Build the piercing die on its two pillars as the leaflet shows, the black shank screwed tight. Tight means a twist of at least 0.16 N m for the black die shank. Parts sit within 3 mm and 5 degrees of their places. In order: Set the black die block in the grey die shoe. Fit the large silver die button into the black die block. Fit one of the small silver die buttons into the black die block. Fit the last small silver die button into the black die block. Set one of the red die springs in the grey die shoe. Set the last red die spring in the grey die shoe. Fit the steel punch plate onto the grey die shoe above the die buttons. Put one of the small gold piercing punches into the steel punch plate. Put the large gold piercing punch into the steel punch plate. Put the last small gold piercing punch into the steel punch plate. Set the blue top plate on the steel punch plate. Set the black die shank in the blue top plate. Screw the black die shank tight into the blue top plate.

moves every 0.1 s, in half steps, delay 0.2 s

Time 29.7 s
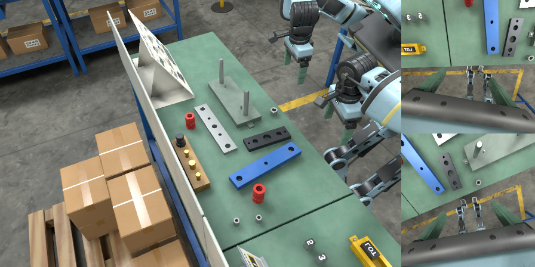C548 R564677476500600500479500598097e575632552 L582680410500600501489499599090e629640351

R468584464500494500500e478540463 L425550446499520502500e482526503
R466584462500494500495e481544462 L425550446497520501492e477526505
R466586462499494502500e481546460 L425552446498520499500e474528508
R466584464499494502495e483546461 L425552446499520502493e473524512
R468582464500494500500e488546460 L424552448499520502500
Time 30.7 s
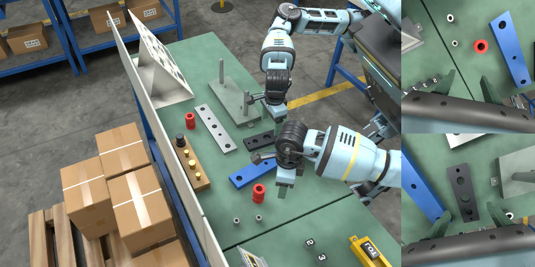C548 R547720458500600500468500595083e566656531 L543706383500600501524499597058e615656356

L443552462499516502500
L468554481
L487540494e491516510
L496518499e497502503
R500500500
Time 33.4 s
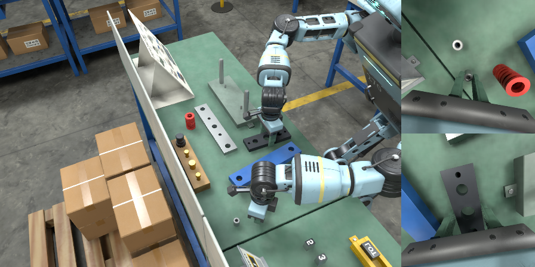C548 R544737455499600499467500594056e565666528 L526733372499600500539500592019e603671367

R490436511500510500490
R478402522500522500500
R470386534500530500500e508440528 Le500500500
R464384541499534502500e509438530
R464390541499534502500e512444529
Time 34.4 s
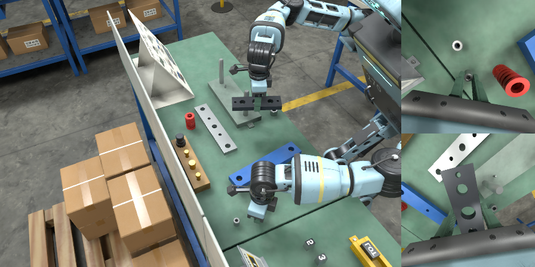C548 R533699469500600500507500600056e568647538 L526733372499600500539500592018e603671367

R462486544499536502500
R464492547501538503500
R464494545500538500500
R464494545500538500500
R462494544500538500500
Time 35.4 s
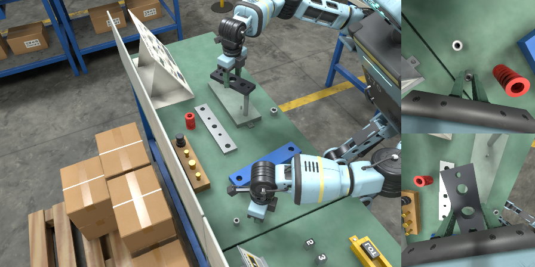C548 R513693493500600499571501571056e568646546 L526733372499600500539500592018e603671367

R474512534499536502500
R478534529500524500500e494518504
R482554524500512500500e492524506
R486578517500508500500e494532511
R492590512500508500500e491542510
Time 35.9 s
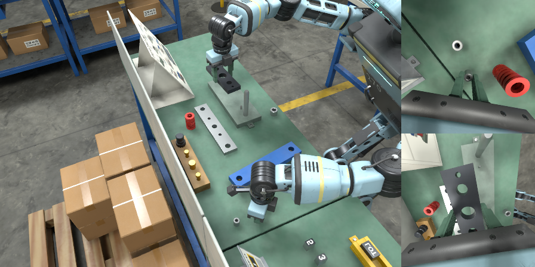C548 R505698504499600500590501545056e567649548 L526733372499600500539500592018e603671367

R498582508500506500500e491540508
R498560506500504500500e495526503
R499526502
R500504500
hold
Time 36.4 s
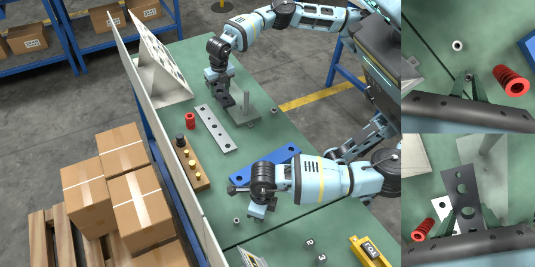C548 R502719507500600500592500539056e565659550 L526733372499600500539500592018e603671367

hold
R503492499
hold
hold
hold
hold
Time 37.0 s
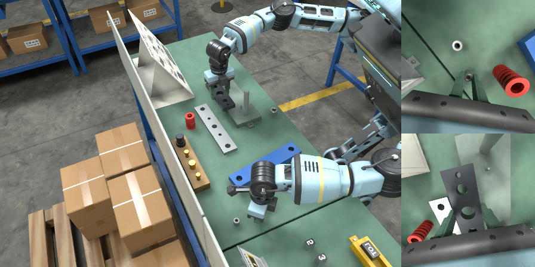C548 R502722507500600500592500539056e565660550 L525733372499600500539500592018e603671367

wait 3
R529488509
R555488520
R563488525499500502500
R558492523
R540502513
R519512506
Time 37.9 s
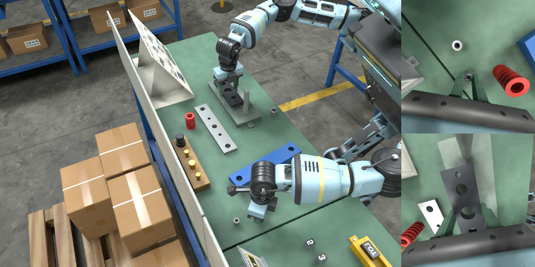C548 R512722511499600500592501538056e568657561 L526733372499600500539500592018e603671367

R506516502
R503514499
R501516498
R503518499
R502510501
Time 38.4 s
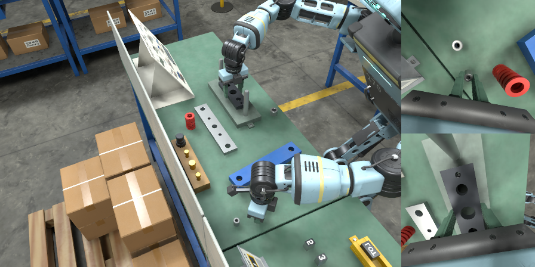C548 R516727512499600500592501539056e569658566 L526733372499600500539500592018e603671367

R502500501
hold
R500494500
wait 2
R502502501500500500514
hold
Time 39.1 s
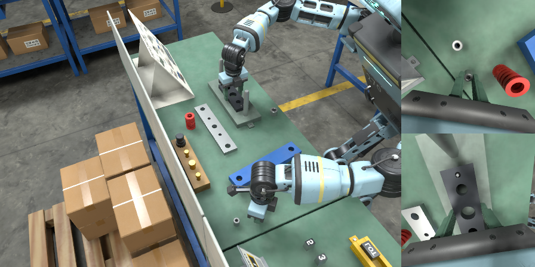C548 R516730512499600500592501538056e569660566 L526733372499600500539500592018e603671367

hold
R500502500
R500486500
R503460499
R518444489500504500497e508464502
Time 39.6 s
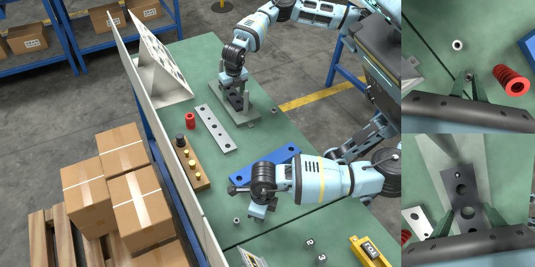C548 R516730512499600500592501538070e569660566 L526733372499600500539500592018e603671367

R546448475500508500500
R571460462500510500497
R581470457500512500500
R586478455500512500496
R586484455501512498500
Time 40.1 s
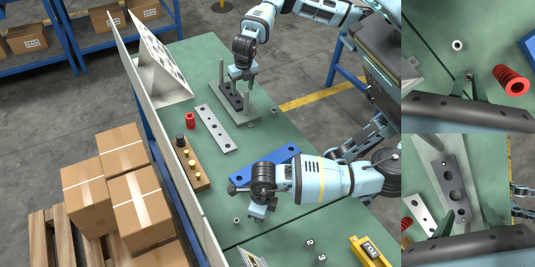C548 R525719507499600500594501534064e571652568 L526733372499600500539500592018e603671367

R586500455501512498497e502480488
R582520455500512500500e497488482
R571532462498510499500e495494477
R556530470499508497500e494500481
R535520482
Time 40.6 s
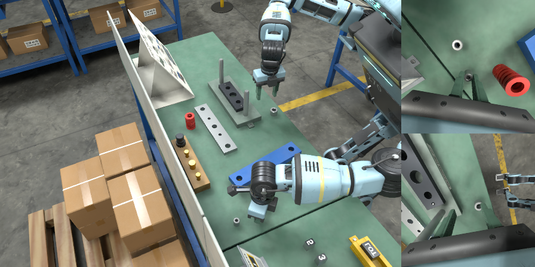C548 R550718494498600500597502522057e572647566 L526733372499600500539500592018e603671367

R516510490500502500500
R505502497500500500497
R500500500
hold
hold
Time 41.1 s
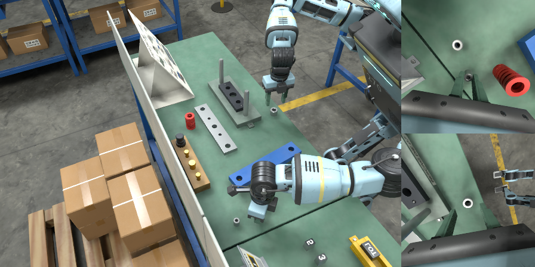C548 R556722491499600500598501519054e571647563 L526733372499600500539500592018e603671367

hold
R500500500
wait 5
R498502499
hold
hold
hold
R500524500500502500493
R500546500
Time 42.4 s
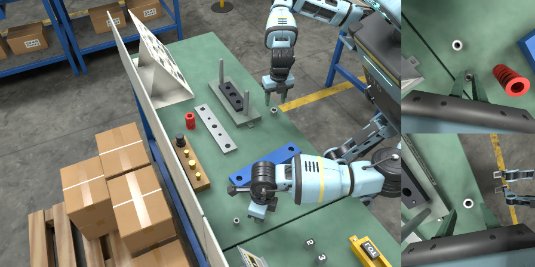C548 R556722491499600500598501519054e571647563 L526733372499600500539500592018e603671367

R500550500
R499538497
R501522498
R500508500
hold
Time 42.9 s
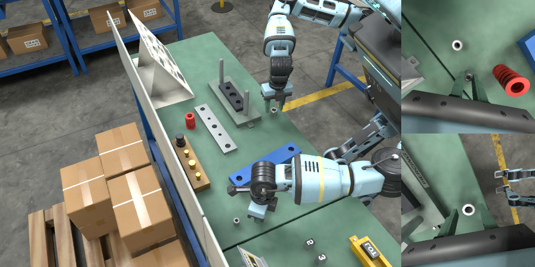C548 R556732490499600500598501519047e569652562 L526733372499600500539500592018e603671367

hold
R500500500
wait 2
R500500500500500500460
R500500500500500500460
R500500500500500500460
R500500500500500500467
hold
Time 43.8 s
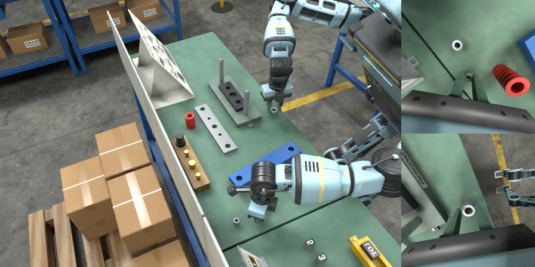C548 R556733490499600500598501519030e569653562 L526733372499600500539500592018e603671367

hold
R497488503
R489464507
R472448514
R450442526
R434448535e513480519
R426458541
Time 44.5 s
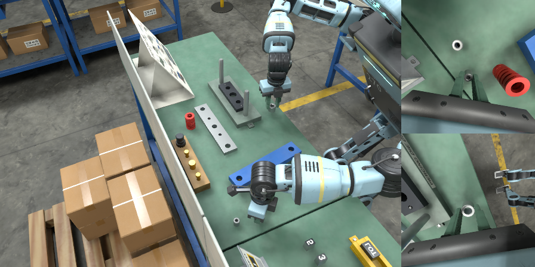C548 R553726492499600500598501519029e570650564 L526733372499600500539500592018e603671367

R421472543
R416486544
R416498546
R418502545
R428506540502498501500
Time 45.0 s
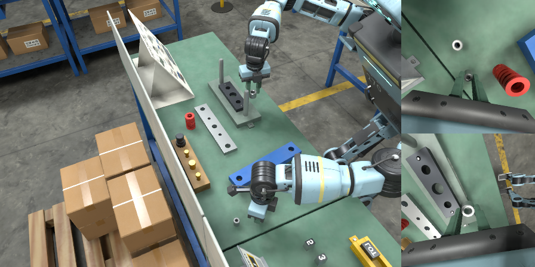C548 R533717503499600500598501519029e572649568 L526733372499600500539500592018e603671367

R446510529
R467510517
hold
R497500501
R500498500
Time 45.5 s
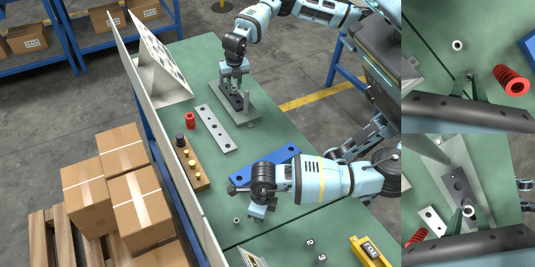C548 R516719512500600500598500519029e570654566 L526733372499600500539500592018e603671367

hold
hold
R500510500498500499500
R500520500
R499524502
R500520500
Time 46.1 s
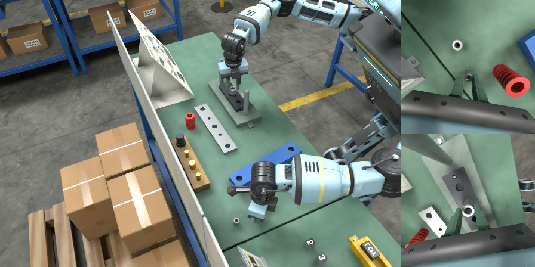C548 R516720512500600500598500520029e570654566 L526733372499600500539500592018e603671367

R500516500
R500514500
R500514500e501498498
R500514500
R500512500
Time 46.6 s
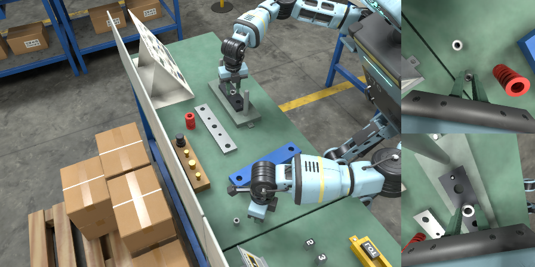C548 R516725512500600500598500519029e570657566 L526733372499600500539500592018e603671367

R500514500
R500518500
R500524500500500500500
hold
R502522501
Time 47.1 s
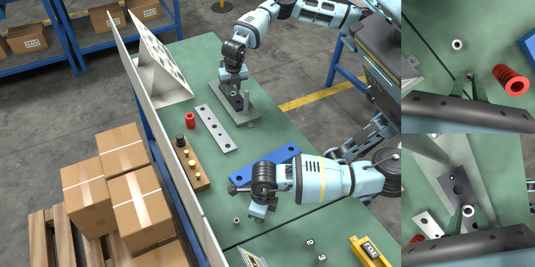C548 R516726512499600500598501519029e569657565 L526733372499600500539500592018e603671367

R501512503
R501504503
R500502500
R500502500
hold
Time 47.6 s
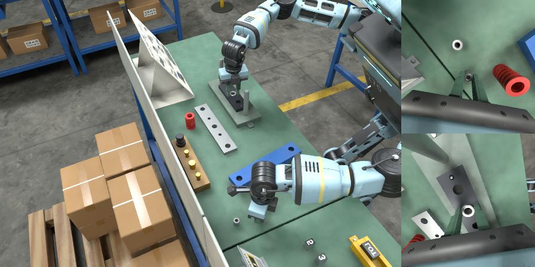C548 R516727512499600500598501519029e569657566 L526733372499600500539500592018e603671367

hold
R500498500
R500494500
hold
R500496500
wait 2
R500492500
R500486500500492500500
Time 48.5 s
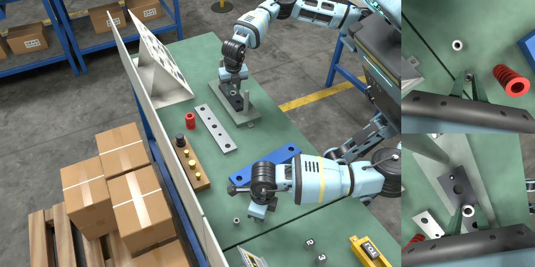C548 R516726512499600500598501519029e570657566 L526733372499600500539500592018e603671367

R500488500500454500500
R500496500500414500500
R500502500500396500500
R500502500500400500500e498506499
R499506502500436500500
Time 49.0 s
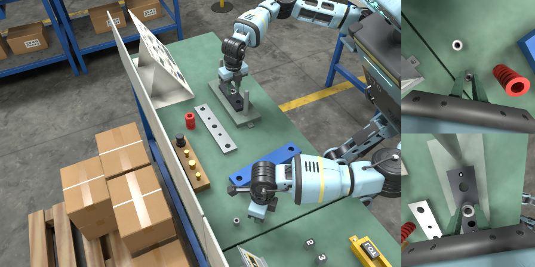C548 R516724512499600499591501542029e570657566 L526733372499600500539500592018e603671367

R500512500500476500500
R502518501
R502524501
R502532501
R502538501
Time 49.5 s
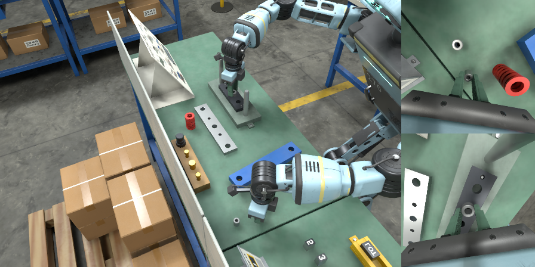C548 R516724512499600499554502584029e569658567 L526733372499600500539500592018e603671367

R501534503
hold
R501516503
R499508502
R499506502
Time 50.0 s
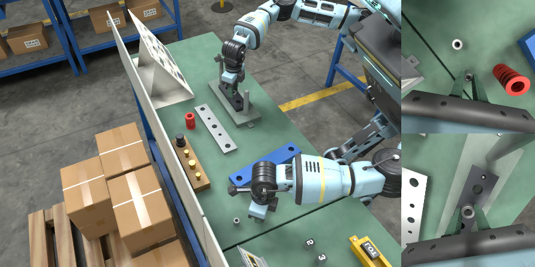C548 R516726512499600499553502585029e569659567 L526733372499600500539500592018e603671367

hold
hold
R499506502502498501512
hold
R499506502501500498500
hold
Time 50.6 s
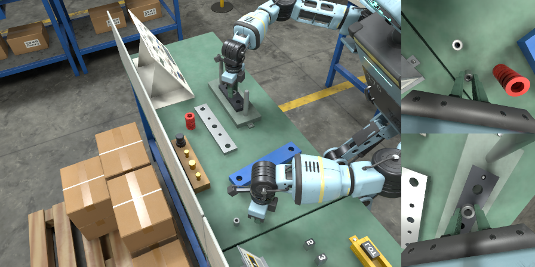C548 R516726512499600499553501585037e569659567 L526733372499600500539500592018e603671367

R501498503
R501486503
R500474500
R498470499
R498476499
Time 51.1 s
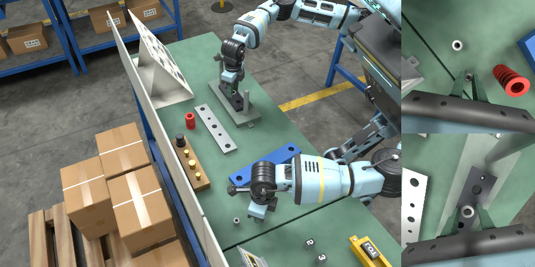C548 R516725513500600499553501585041e569659567 L526733372499600500539500592018e603671367

hold
hold
R500500500500500500473
hold
hold
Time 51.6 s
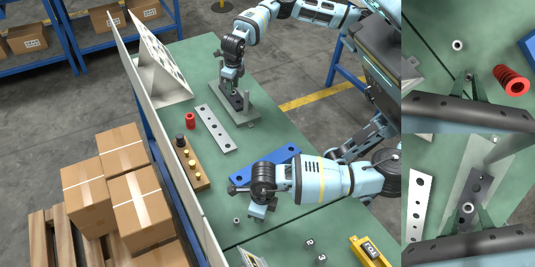C548 R516721513499600499553501585041e570657567 L526733372499600500539500592018e603671367

hold
R500502500
R500508500
R500514500
R500516500
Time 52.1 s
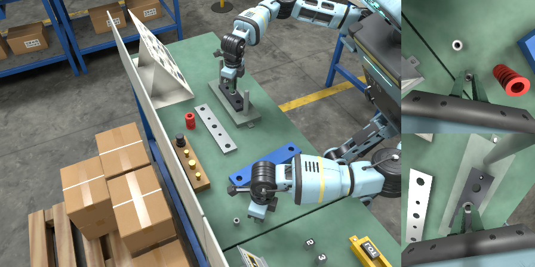C548 R516721513499600499553501585014e570657567 L526733372499600500539500592018e603671367

R500514500
R500514500
R502518501
R502526501
R502532501
